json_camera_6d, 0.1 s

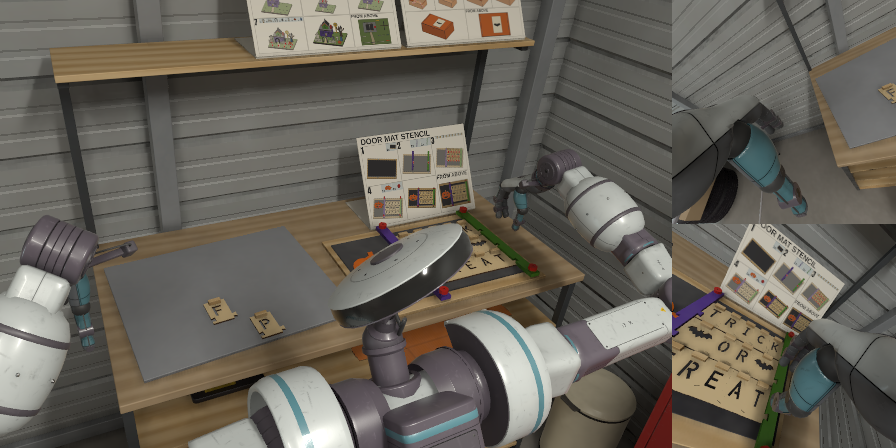R 505 -17 1708, -5 84 53, -34 -52 79, 50, tips 21 23 153, 30 93 155, 6 93 155. L -470 169 1041, -6 85 52, 65 43 -62, 119, tips 21 14 152, 30 -130 154, 6 -130 154. Base. Camera 1021, 6 -85 -53
{"right": {"position": [0.505, -0.017, 1.708], "rotation": [-0.939, 0.144, -0.313, -0.341, -0.517, 0.785], "gripper": 0.050, "thumb": [0.021, 0.023, 0.153], "index": [0.030, 0.093, 0.155], "middle": [0.006, 0.093, 0.155]}, "left": {"position": [-0.470, 0.169, 1.041], "rotation": [0.753, -0.304, 0.584, 0.655, 0.431, -0.621], "gripper": 0.119, "thumb": [0.021, 0.014, 0.152], "index": [0.030, -0.130, 0.154], "middle": [0.006, -0.130, 0.154]}, "base": [0.000, 0.000, 0.000]}

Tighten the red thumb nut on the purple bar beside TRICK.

{"right": {"position": [0.535, -0.014, 1.698], "rotation": [-0.917, 0.170, -0.360, -0.395, -0.507, 0.766], "gripper": 0.050, "thumb": [0.021, 0.023, 0.153], "index": [0.030, 0.093, 0.155], "middle": [0.006, 0.093, 0.155]}, "left": {"position": [-0.470, 0.169, 1.041], "rotation": [0.753, -0.303, 0.584, 0.655, 0.431, -0.621], "gripper": 0.119, "thumb": [0.021, 0.014, 0.152], "index": [0.030, -0.130, 0.154], "middle": [0.006, -0.130, 0.154]}, "base": [0.000, 0.000, 0.000]}
